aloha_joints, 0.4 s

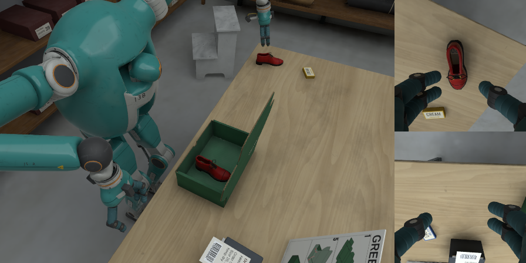R joints 41 108 -35 125 97 -68 -58, 363 -397 970, 16 1 -99, -9 100 0, 72, tips 0 -45 146, 12 43 147, -12 43 147. L joints 106 109 -121 90 105 -54 -75, 388 624 926, 19 7 -98, -34 94 0, 48, tips 0 33 145, 12 -32 146, -12 -32 147. Torso joints 472. Base. Camera 683 -615 1674, -32 58 -75, 89 46 -1
[1.859, 1.904, -2.116, 1.565, 1.835, -0.945, -1.310, 0.38, 0.000, 0.033, 0.145, 0.012, -0.032, 0.146, -0.012, -0.032, 0.147, 0.723, 1.888, -0.605, 2.186, 1.695, -1.193, -1.004, 0.57, 0.000, -0.045, 0.146, 0.012, 0.043, 0.147, -0.012, 0.043, 0.147, 0.472, 0.000, 0.000, 0.000]

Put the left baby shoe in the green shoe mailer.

[1.741, 1.744, -2.150, 1.441, 1.931, -0.805, -1.256, 0.49, 0.000, 0.040, 0.145, 0.012, -0.039, 0.146, -0.012, -0.039, 0.146, 0.722, 1.891, -0.605, 2.188, 1.697, -1.191, -1.004, 0.57, 0.000, -0.045, 0.146, 0.012, 0.044, 0.147, -0.012, 0.044, 0.147, 0.472, 0.000, 0.000, 0.000]
